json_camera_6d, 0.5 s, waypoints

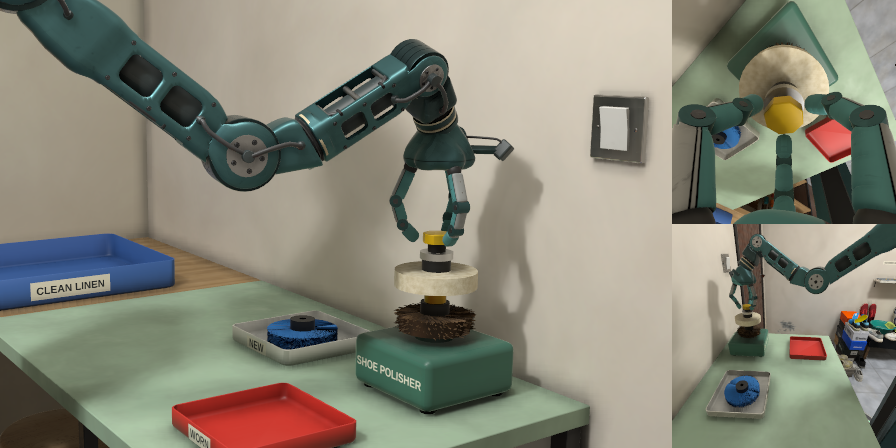R 144 12 1362, -1 99 17, -55 13 -82, 49, tips 0 -32 152, 28 16 152, -28 16 152. Base. Camera 479, 1 -99 -17
{"arm": {"position": [0.144, 0.012, 1.362], "rotation": [0.835, 0.106, -0.540, -0.550, 0.135, -0.824], "gripper": 0.049, "thumb": [0.000, -0.032, 0.152], "index": [0.028, 0.016, 0.152], "middle": [-0.028, 0.016, 0.152]}, "base": [0.000, 0.000, 0.000]}

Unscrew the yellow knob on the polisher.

{"arm": {"position": [0.144, 0.012, 1.362], "rotation": [0.595, 0.149, -0.790, -0.803, 0.092, -0.588], "gripper": 0.036, "thumb": [0.000, -0.025, 0.152], "index": [0.023, 0.013, 0.153], "middle": [-0.022, 0.013, 0.152]}, "base": [0.000, 0.000, 0.000]}
